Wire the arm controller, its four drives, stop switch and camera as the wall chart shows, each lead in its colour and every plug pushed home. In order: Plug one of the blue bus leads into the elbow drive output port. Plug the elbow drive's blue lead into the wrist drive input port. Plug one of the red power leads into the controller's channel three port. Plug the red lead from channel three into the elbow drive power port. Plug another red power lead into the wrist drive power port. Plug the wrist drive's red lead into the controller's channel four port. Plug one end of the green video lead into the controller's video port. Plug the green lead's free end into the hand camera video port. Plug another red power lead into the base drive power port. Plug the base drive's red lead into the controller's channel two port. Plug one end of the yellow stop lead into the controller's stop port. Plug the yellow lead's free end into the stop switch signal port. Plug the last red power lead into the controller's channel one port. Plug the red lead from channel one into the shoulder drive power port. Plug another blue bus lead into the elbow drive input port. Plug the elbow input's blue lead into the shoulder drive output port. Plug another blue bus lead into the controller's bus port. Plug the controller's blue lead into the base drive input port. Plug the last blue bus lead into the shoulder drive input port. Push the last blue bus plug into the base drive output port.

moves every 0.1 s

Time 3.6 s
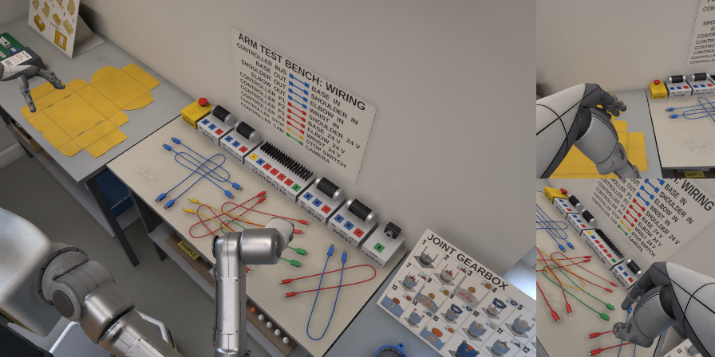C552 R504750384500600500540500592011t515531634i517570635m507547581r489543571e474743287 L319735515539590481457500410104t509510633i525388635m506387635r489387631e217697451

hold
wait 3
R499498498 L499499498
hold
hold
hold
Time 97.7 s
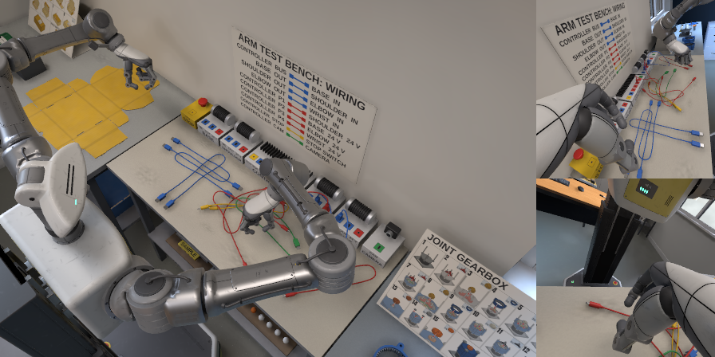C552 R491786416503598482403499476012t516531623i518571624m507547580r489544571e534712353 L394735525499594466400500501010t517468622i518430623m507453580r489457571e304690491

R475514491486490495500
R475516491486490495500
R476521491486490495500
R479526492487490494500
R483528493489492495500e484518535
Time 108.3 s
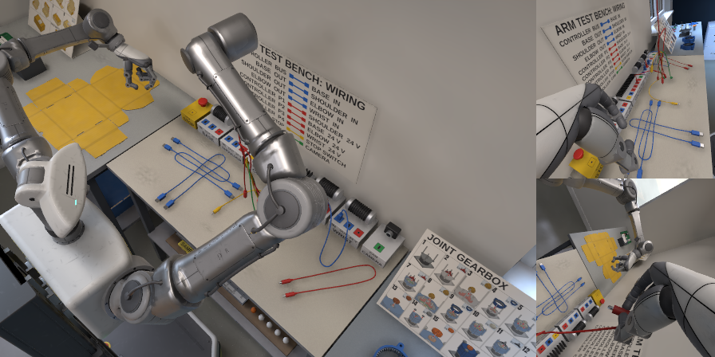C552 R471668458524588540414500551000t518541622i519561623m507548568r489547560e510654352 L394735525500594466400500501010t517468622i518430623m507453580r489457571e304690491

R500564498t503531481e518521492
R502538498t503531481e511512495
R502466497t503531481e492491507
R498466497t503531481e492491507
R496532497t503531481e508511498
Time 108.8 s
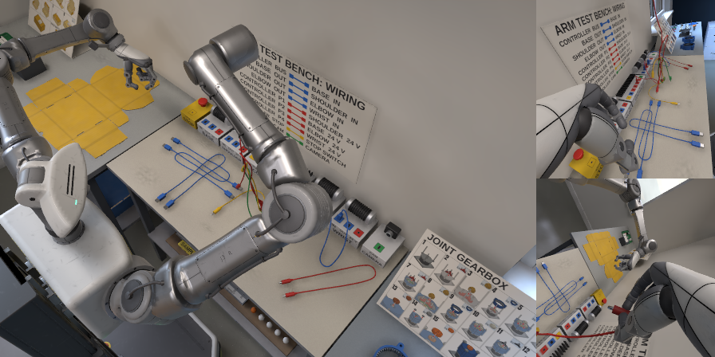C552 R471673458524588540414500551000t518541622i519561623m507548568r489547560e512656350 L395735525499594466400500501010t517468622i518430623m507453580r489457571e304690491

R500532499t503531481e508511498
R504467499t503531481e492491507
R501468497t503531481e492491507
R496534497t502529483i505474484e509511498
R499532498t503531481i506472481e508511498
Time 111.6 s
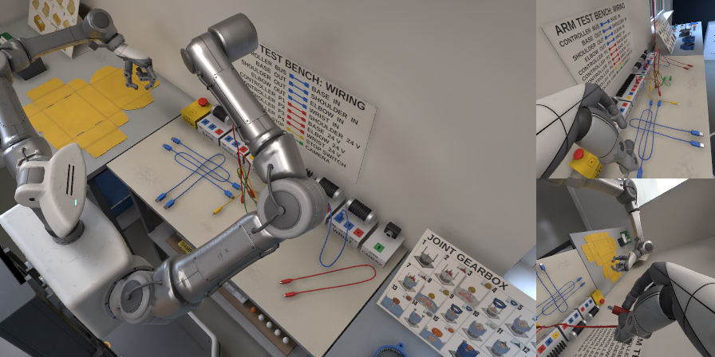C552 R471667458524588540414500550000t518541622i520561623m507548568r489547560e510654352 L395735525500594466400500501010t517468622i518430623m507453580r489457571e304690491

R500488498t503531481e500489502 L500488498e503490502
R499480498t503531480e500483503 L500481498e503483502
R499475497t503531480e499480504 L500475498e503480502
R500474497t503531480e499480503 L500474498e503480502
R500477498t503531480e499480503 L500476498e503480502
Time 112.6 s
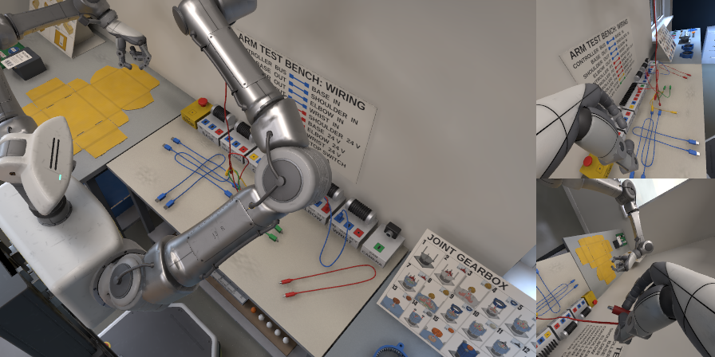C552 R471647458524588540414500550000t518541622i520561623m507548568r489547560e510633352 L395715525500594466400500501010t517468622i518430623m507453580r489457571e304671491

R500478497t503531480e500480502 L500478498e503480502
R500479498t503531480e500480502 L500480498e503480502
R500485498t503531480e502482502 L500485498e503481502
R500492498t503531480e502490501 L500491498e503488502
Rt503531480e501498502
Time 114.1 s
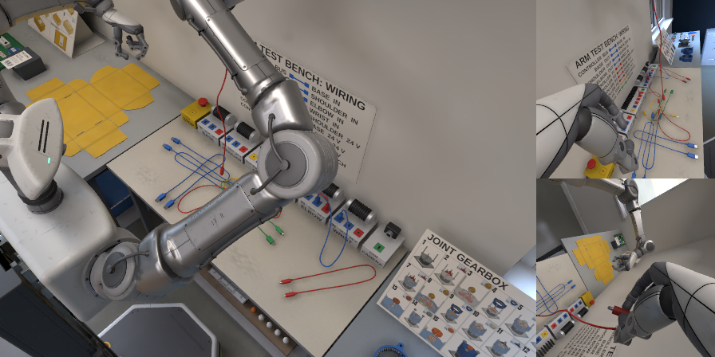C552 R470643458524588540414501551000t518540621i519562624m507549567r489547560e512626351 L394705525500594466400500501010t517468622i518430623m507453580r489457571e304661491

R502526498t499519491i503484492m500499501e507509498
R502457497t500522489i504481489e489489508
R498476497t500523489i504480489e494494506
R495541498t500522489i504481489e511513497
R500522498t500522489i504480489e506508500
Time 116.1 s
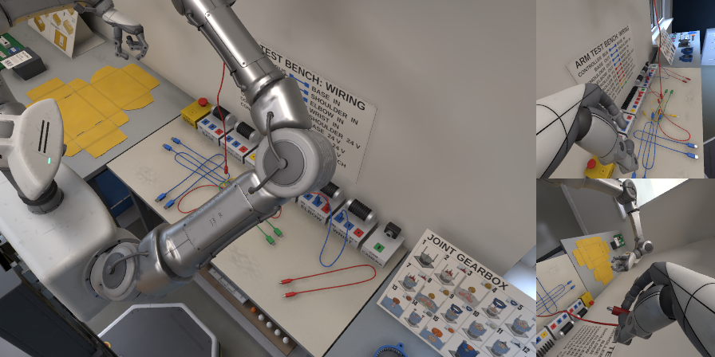C552 R470637458524588540414500550000t518540622i520562624m507548568r489547560e510624351 L394705525500594466400500501010t517468622i518430623m507453580r489457571e304661491

Rt499516493
Rt499516493
Rt499515493
Rt499515493
Rt499516493
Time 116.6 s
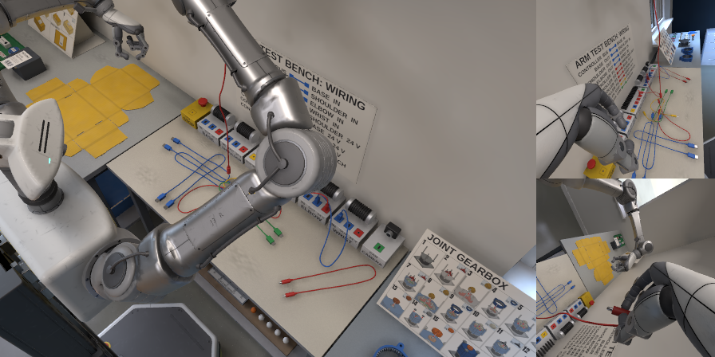C552 R471637458524588540414500550000t518540622i520562624m507548568r489546560e510624351 L395705525500594466400500501010t517468622i518430623m507453580r489457571e304661491

Rt499516493
Rt499515493
Rt499515493
R500500498t499515493 L500500498
R500505498t499515493e500506503 L500504498e503506502
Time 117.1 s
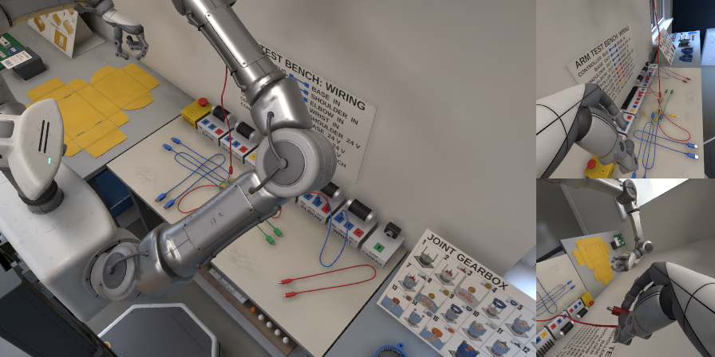C552 R471638458524588540414500550000t518540622i520562624m507548568r489546560e510624351 L395705525500594466400500501010t517468622i518430623m507453580r489457571e304661491

R500512497t499515493e500514502 L500511498e503514502
R500518498t499515493e500520502 L500518498e503520502
R501523498t499515493e501523502 L500523499e503522502
R500526498t499515493e502524502 L500526499e503523502
R500524498t499515493e502524502 L500524498e502523502
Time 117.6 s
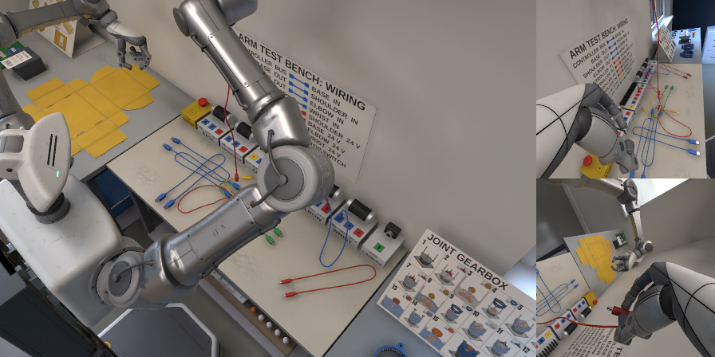C552 R471649458524588540414500550000t518540622i520562624m507548568r489546560e511634351 L394717525500594466400500501010t517468622i518430623m507453580r489457571e304671491

R500520498t499515493e501522503 L500520497e502522502
R500518497t499515493e500521503 L500518498e503520502
R500519497t500515493e500521503 L500518498e503520502
R500519498t500515493e500521503 L500518498e503521502
R500519498t500515493e500521503 L500519498e503521502
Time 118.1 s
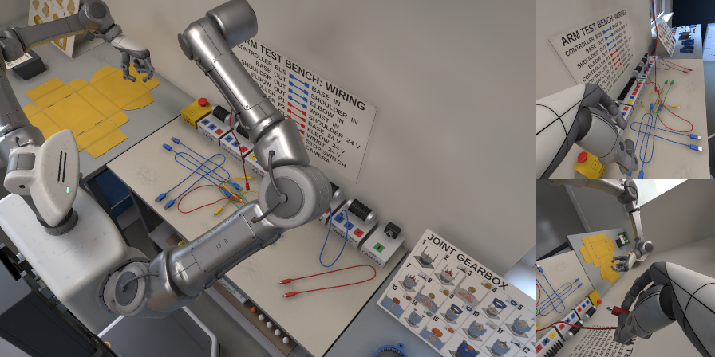C552 R471660458524588540414500550000t518540622i520562624m507548568r489546560e511646351 L395728525499594466400500501010t517468622i518430623m507453580r489457571e304682491

R500519498t500515493e499521503 L500519499e503521502
R500516498t500515493e498520503 L500515499e503521502
R500509498t500515493e498515504 L500509498e503516502
Rt500515493e499506503
Rt500515493
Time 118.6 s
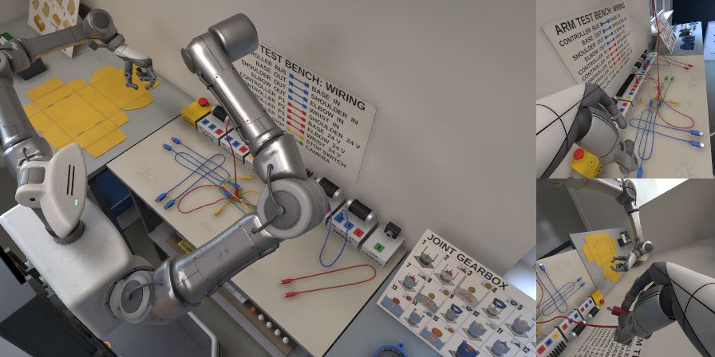C552 R471667458524588540414500550000t518540622i520562624m507548568r489546560e510654351 L395735525499594466400500501010t517468622i518430623m507453580r489457571e304691491

Rt500515493
Rt500515493
Rt500515493
Rt500515493i501487493
Rt500515493
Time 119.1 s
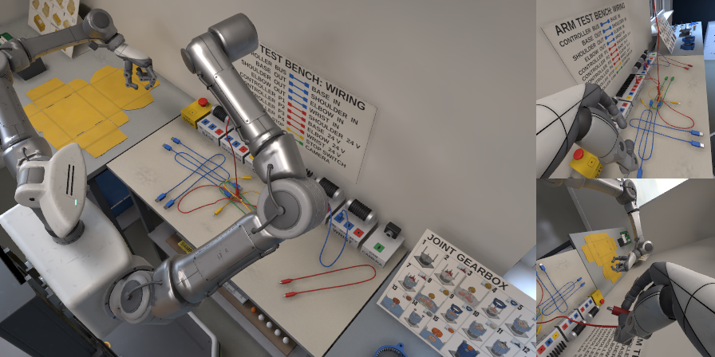C552 R471667458524588540414500550000t518540622i520562624m507548568r489546560e510654351 L395735525500594466400500501010t517468622i518430623m507453580r489457571e304691491

Rt500515493
Rt500515493
Rt500515493
Rt500515493
Rt500515493
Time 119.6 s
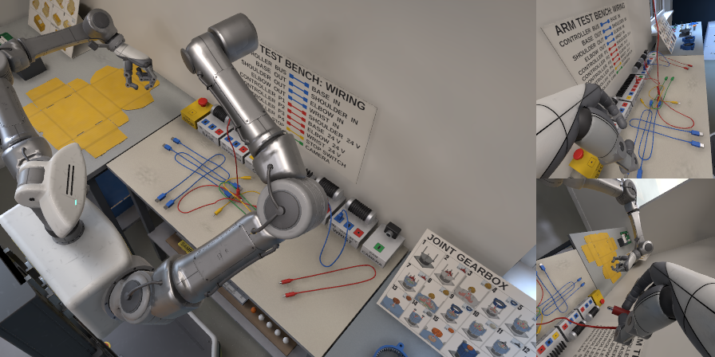C552 R471667458524588540414500550000t518540622i519562624m507548568r489546560e510654351 L395735525500594466400500501010t517468622i518430623m507453580r489457571e304691491

Rt500515493
Rt500515493 B500498500
Rt500515493 B500492500
Rt500515493i502486493 B500480500
Rt500515493 B500468501
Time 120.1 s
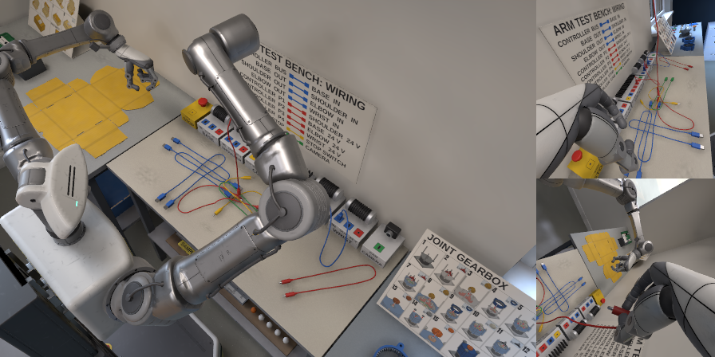C552 R472667456524588540414501550000t518540622i519562624m507548568r489546560e513654348 L397736523500594466400500501010t517468622i518430623m507453580r489457571e307691488

Rt500515493 B499457501
Rt500515493 B499448501
Rt500515493 L500498497500500500500 B500442501
Rt500515493 B500438501
Rt500515493 B499437501
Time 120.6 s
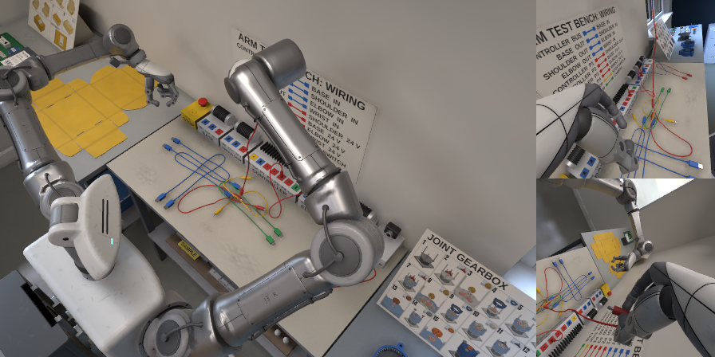C552 R494667435523588540413500550000t518540622i519561624m507548568r489546560e534654329 L418735502500594466400500501010t517468622i518430623m507453580r489457571e327691468

Rt500515493 B499439501
Rt500515493 B499443501
Rt500515493 L499499499 B499449501
Rt500515493 B500458501
Rt500515493 B500469501
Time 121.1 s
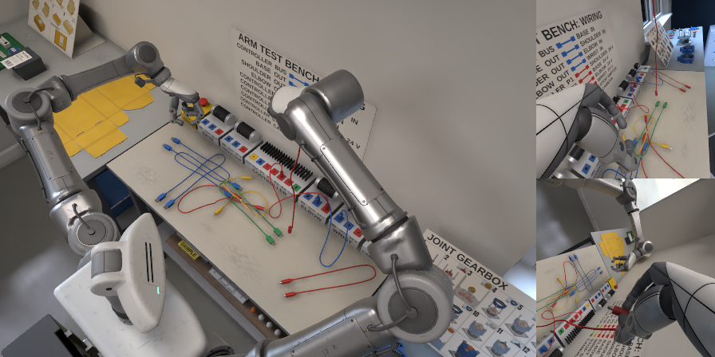C552 R516667414523588541413500550000t518540622i519561624m507548568r489546560e556654309 L439735481500594466400500500010t517468622i518430623m507453580r489457571e348691447

Rt500515493 B500481500
Rt500515493 B500492500
Rt500515493
Rt499515493
Rt499515493
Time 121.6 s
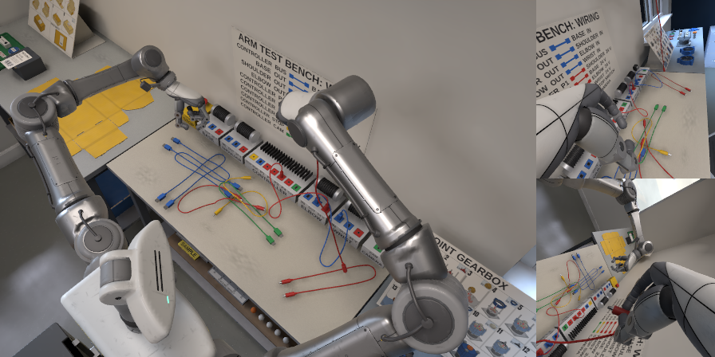C552 R518667412523588540413500550000t518540622i519561624m507548568r489546560e559654306 L442735479500594466400500500010t517468622i518430623m507453580r489457571e352691444

Rt499515493
Rt499515493
Rt499515493
Rt499515494
Rt499515494
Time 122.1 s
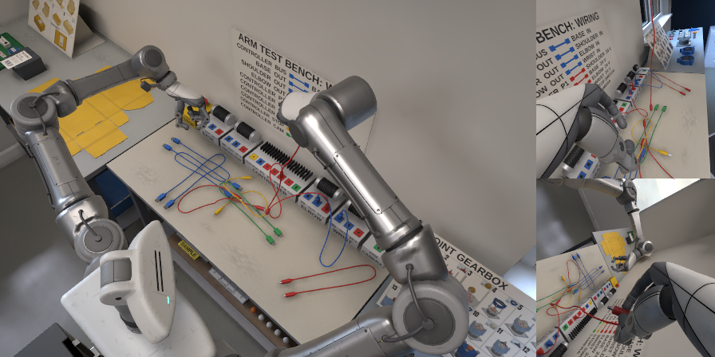C552 R519667412523588541413500550000t518540622i519561624m507548568r489546560e559654306 L442735478500594466400500500010t517468622i518430623m507453580r489457571e352691444

Rt499515493
Rt499515493
R498499498t499515493
R490499499t499515493
R479500501501501499500t499515493
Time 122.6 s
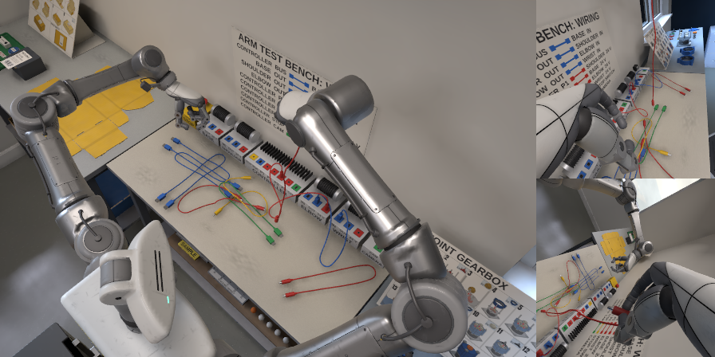C552 R517667412523588540413500550000t518540622i519561624m507548568r489546560e559653307 L442735479500594466400500500010t517468622i518430623m507453580r489457571e352691444

R469500503502502499500t499515493
R462501504503502499500t499515494e486488509
R456502505503502499500t499515494e481484510
R452504505503503498500t499517492i503484491
R450507506504503498500t500520490i504481489
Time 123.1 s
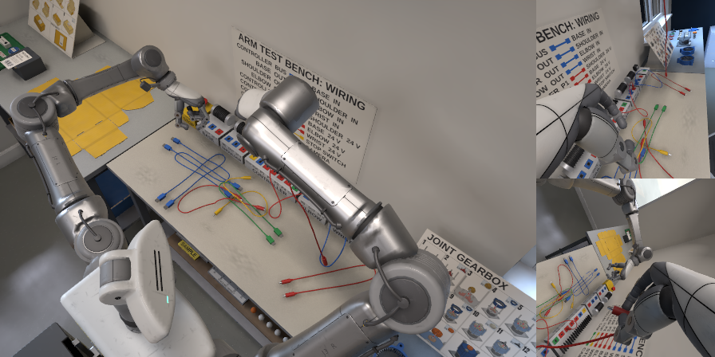C552 R498668416527586542415500553000t518540622i519561624m507548568r489546560e549645311 L442735479500594466400500500010t517468622i518430623m507453580r489457571e352691444

R449511506504503498500t500523489i503479487
R451517506504504498500t501527486i501478486e471482513
R456525505505504498500t502529484i505475483e471484511
R470536502505503498500t502532481i506472480e480491509
R488545500505503498500t502532481
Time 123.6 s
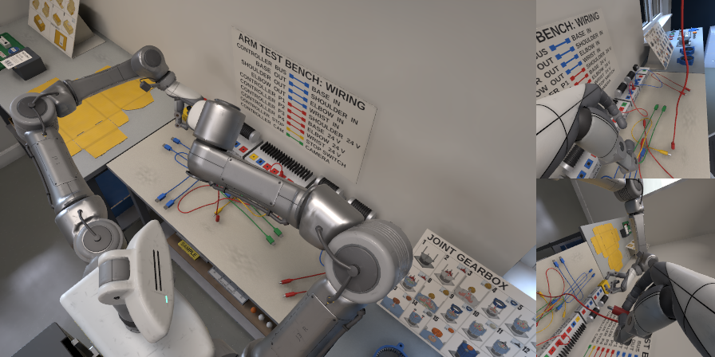C552 R471681420535581546420501560000t518540622i519560623m507548568r489546560e535637318 L442735479500594466400500500010t517468622i518430623m507453580r489457571e352691444

R508548498505504498500t502532481
R522548497504504498500t502532481
R530544496504504497500t502532481
R533542497504504497500t502532481
R535539497504504497500t502532481
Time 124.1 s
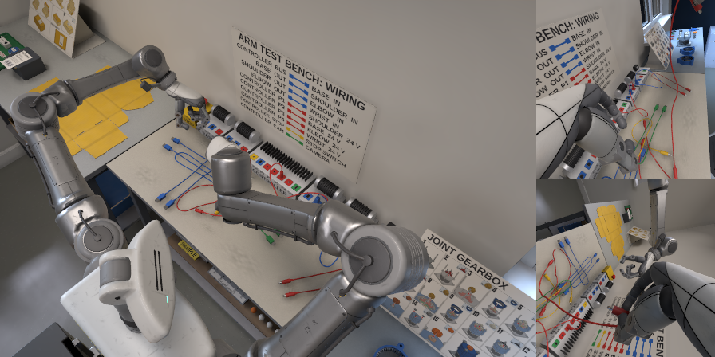C552 R483706420543576549425500566000t518540622i520561623m507548568r489546560e545645321 L442735479500594466400500500010t517468622i518430623m507453580r489457571e352691444

R537537497504505496500t502532481e529529506
R538536497504505496500t502532481e527530505
R539535497504505496500t502532481e528533503
R540535497504505496500t502532481e528535501
R541534497504505496500t502529483i505474483
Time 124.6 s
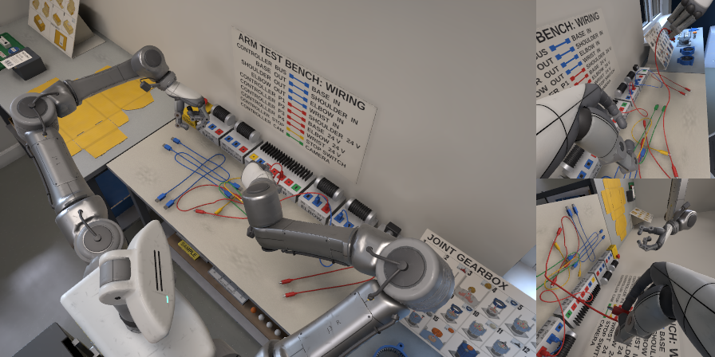C552 R505726419553569550432500573000t518540622i520561623m507548568r489546560e561663322 L442735479500594466400500500010t517468622i518430623m507453580r489457571e352691444

R541532497503504496500t501525487i504479487m500501499r500501499
R541532497503504496500t500519490i503484491m500501498
R541533498504505495500t499515493i502488494
R541533498504505495500t499515493e519535493
R541533499503505496500t499517492i503486493m500500501r500500501
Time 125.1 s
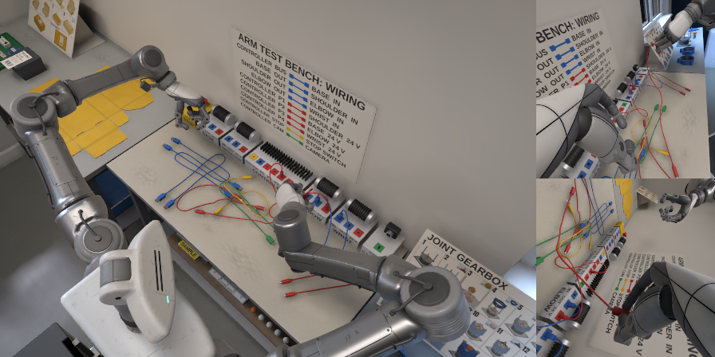C552 R528744418562561549438500579000t518540622i519561623m507549566r489547559e574683318 L442735479500594466400500500010t517468622i518430623m507453580r489457571e351691444

R540534499503504496500t499516493i503487494
R541535499503504496500t499516493
R540535500503504496500t499517492i500486493
R538535502503504496500t500520490i501483490m500499501r500499500e509532493
R537536503502504497500t499517492i501486492e506530496
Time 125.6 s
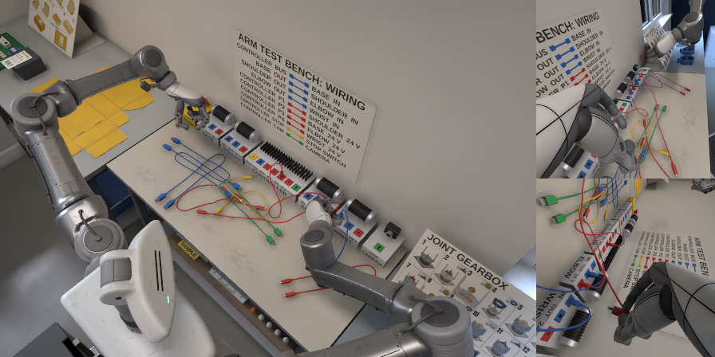C552 R551764419570554547445500583000t518540622i519561624m507549567r489547560e581702312 L442735479500594466400500500010t517468622i518430623m507453580r489457571e351691444

R536537504502504497500t499516493i503487494e506533496
R535537505503503497500t499517492i503486493e504536497
R531537506502502497500t500521490i504483490e502534500
R526534507502502497500t501524488i503480488e501530504
R520529507t501527485i505477485
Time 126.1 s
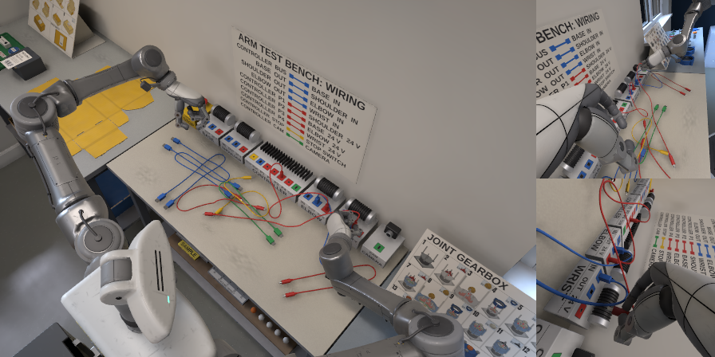C552 R568782422575549544449500586000t518540622i519561623m507548568r489546560e583719311 L442735479500594466400500500010t517468622i518430623m507453580r489457571e351691444

R515524507t504530484i507473480
R511517506t504533482i507470478
R506513503500501500500t503528486i506474483m500501499r500501500
R502506501t503523489i505478487
R501500500t502518492i504483490r500501499
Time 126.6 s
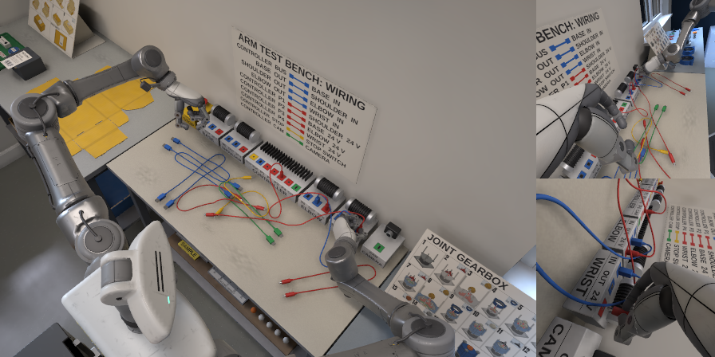C552 R574794426577548543451500587000t518540623i519560624m507549567r489547560e582727313 L442735479500594466400500500010t517468622i518430623m507453580r489457571e351691444

Rt502517493i503484492
Rt502517493r500499500
Rt502517492i503484491
Rt502518492
Rt502518492r500500501
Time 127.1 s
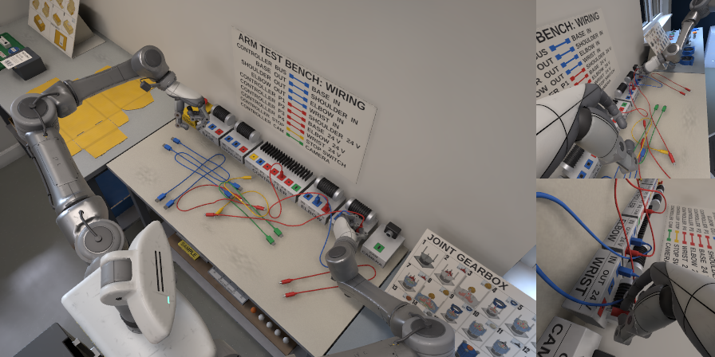C552 R574794426576548544451500587000t518540623i522560624m507549567r489547559e582727313 L442735479500594466400500500010t517468622i518430623m507453580r489457571e351691444

Rt502518492m500499501
R500499499t502518492i501484491
Rt502518492
Rt502518492
Rt502518492
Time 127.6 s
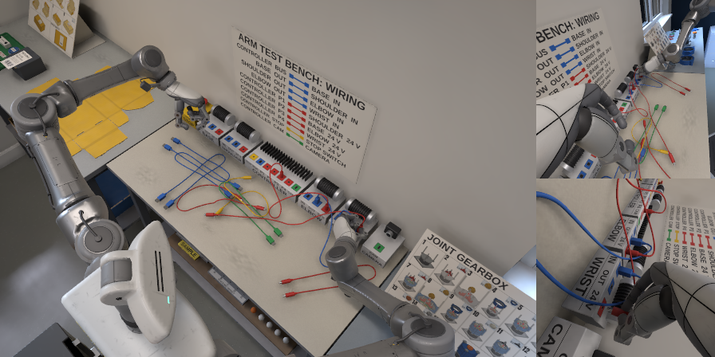C552 R574794426576548543451500587000t518539623i519560624m507548568r489547560e582727313 L442735479500594466400500500010t517468622i518430623m507453580r489457571e351691444

Rt502518492
Rt502518492
R500499499502500498500t502518492
R500500499504500496500t502518492
R500502499505500495500t502518492
R500503499505500495500t502518492
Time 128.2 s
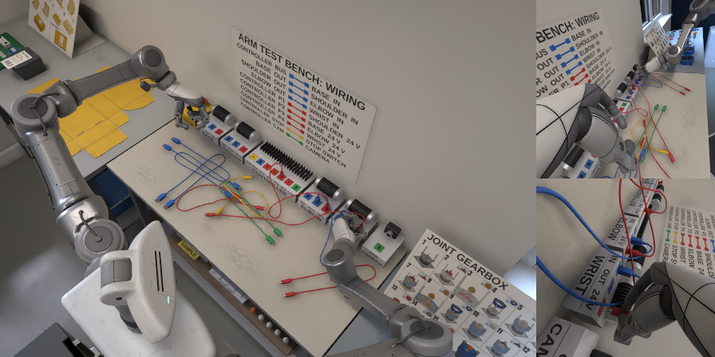C552 R574794426579542546450498587000t518539623i519560624m507548568r489547560e582730312 L442735479500594466400500500010t517468622i518430623m507453580r489457571e351691444

R500502499504500495500t502518492
R500502500504500495500t502518492e497509505
R500502500504500496500t502518492
R500502499t502518492
R500502498t502518492
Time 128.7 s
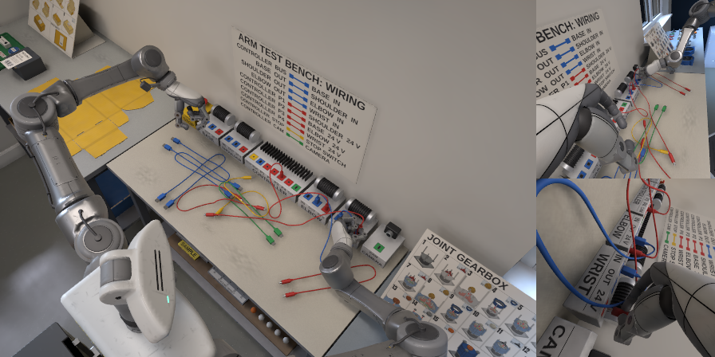C552 R574795427581533548450497587000t518539623i519560624m507548568r489547560e581735313 L442735479500594466400500500010t517468622i518430623m507453580r489457571e351691444

R500502499t502518492
R500503499t502518492
R500503499t502518492
R500503498t502521491i504481489
Rt503524488i505478486
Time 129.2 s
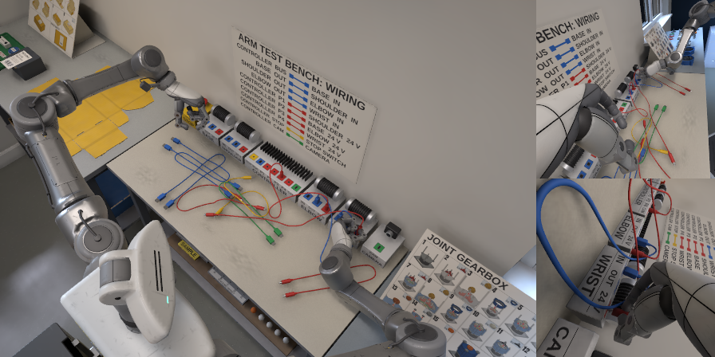C552 R574796427581533548450497587000t518539623i519560624m507548568r489547560e581736313 L442735478500594466400500500010t517468622i518430623m507453580r489457571e351691444

Rt503527486i505476484
Rt504530484i506473481
R500502499t505534480i508469477
R500504499t505535480i507469476
R500506499t505535480
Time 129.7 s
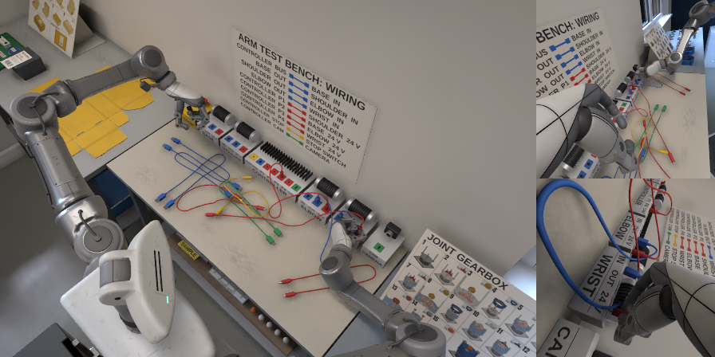C552 R574796427581533548450497587000t518540623i519560624m507548568r489547560e581736313 L442735478500594466400500500010t517468622i518430623m507453580r489457571e352691444

R500508500t505535479
R501510500t505535479
R500511499t505535479
R500511499t505535480
Rt505535480
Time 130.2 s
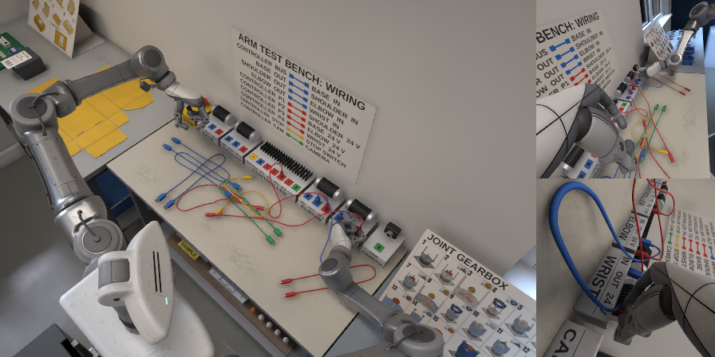C552 R574798427582532548450497587000t518540623i519560624m507548568r489547560e580738313 L442735478500594466400500500010t517468622i518430623m507453580r489457571e352691444

Rt505535480
Rt505535480
Rt505535480
Rt505535480
R500504499t504530484i506474481m500500501r500499501
R500500499500500500500t501514493i502489492m500497504r500498505
R499499499t499497498i499505498m500499510r500498508
R499498499t499493499i499510500m500500510r500500507
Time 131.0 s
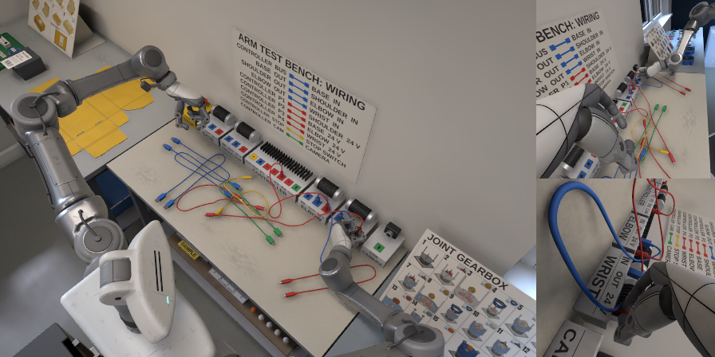C552 R574798427582532548450497587000t518538622i519561622m507546573r489544565e580738313 L442735479500594466400500500010t517468622i518430623m507453580r489457571e352691444

R499496499t499492500i499510501r500499506
R499494498i499508502
R496493496t500498500i499505501m500500502e501493501
R491491493i499502500
R486486489t500501500i500499500
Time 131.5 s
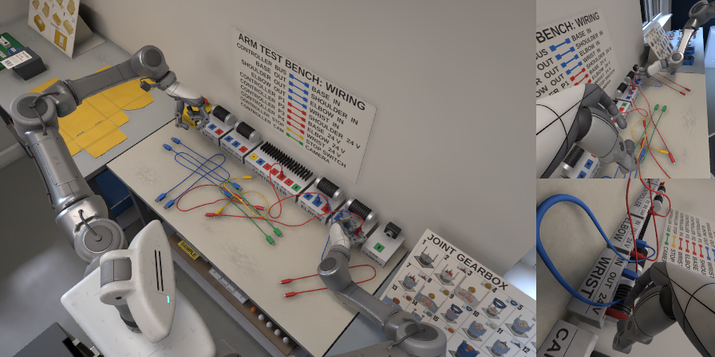C552 R573796426582532548450496587012t517531622i518572624m507547580r489543571e581736313 L442735479500594466400500500010t517468622i518430623m507453580r489457571e351691444

R483480486
R483472485499502503500i500498500e503480498
R485466485496505508500i500498500
R491466483494507511500
R498469480493508513500
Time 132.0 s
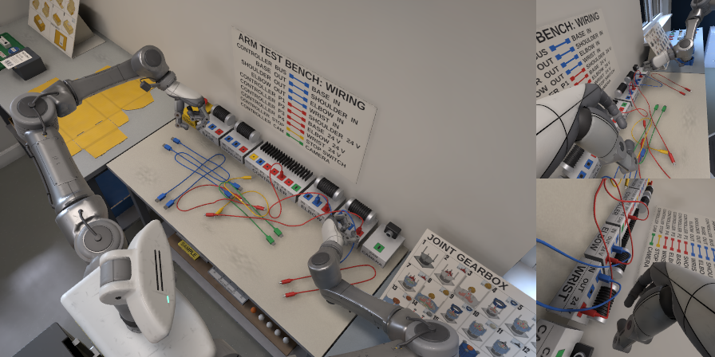C552 R564781417580543541456496590010t517532622i518570624m507547581r489543571e583724310 L442735479500594466400500500010t517468622i518430623m507453580r489457571e351691444

R504473479493509514500
R506476479493509515500e501466486
R507478480494509516500e500467484
R507479481495509516500
R508480481495509516500
